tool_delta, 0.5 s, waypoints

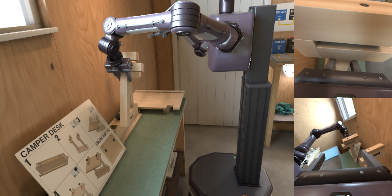R 53 117 1307, -40 7 -91, -87 29 40, 110. L -129 284 981, 16 83 54, 96 -1 -27, 37. Base. Camera 609, -3 37 93, 100 9 0

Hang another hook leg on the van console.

R500500500500500500500 L464426468501538500490 B500500500
